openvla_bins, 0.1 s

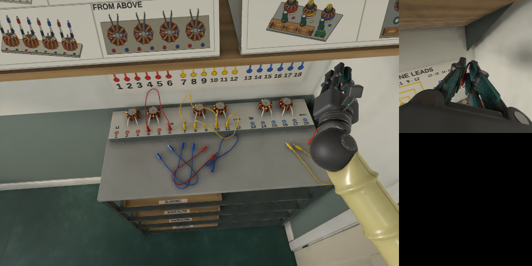R 354 -147 613, 34 -79 51, 88 46 13, 10. Base. Camera 965, -3 -54 -84

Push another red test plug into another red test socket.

128 128 128 128 128 128 15 128 128 128
